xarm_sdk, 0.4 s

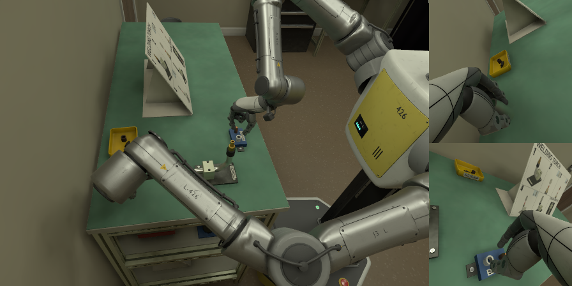R 473 -140 70, 1 1 -100, 80 -60 0, 14, tips 15 29 134, 16 72 135, 7 47 80, -11 43 71. L 799 104 77, 0 0 -100, -42 91 0, 17, tips 16 -32 134, 26 -65 135, 7 -66 135, -11 -47 60. Base. Camera 638 488 688, -9 -67 -74, -100 5 8
right.set_servo_cartesian([473.0, -140.0, 69.7, 179.8, -0.6, 53.4])
right.set_gripper_position(115)
right.move_thumb(15.1, 29.3, 134.2)
right.move_index(16.4, 72.3, 135.4)
right.move_middle(7.2, 46.7, 80.0)
right.move_ring(-10.6, 43.2, 71.0)
left.set_servo_cartesian([799.1, 103.7, 76.6, -180.0, -0.1, -155.3])
left.set_gripper_position(138)
left.move_thumb(15.5, -32.2, 134.1)
left.move_index(25.9, -65.0, 135.3)
left.move_middle(6.9, -65.6, 135.3)
left.move_ring(-10.6, -46.7, 60.3)
base.move(0.0, 0.0, 0.0)

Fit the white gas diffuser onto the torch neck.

right.set_servo_cartesian([471.5, -140.6, 67.7, 179.9, -0.1, 53.1])
right.set_gripper_position(111)
right.move_thumb(15.0, 29.1, 134.9)
right.move_index(15.9, 72.7, 135.8)
right.move_middle(7.2, 46.8, 80.1)
right.move_ring(-10.6, 43.2, 71.1)
left.set_servo_cartesian([799.2, 103.4, 76.9, -180.0, 0.0, -155.3])
left.set_gripper_position(14)
left.move_thumb(14.5, -49.1, 129.2)
left.move_index(23.5, -55.6, 132.2)
left.move_middle(6.3, -58.7, 132.2)
left.move_ring(-10.6, -46.2, 60.2)
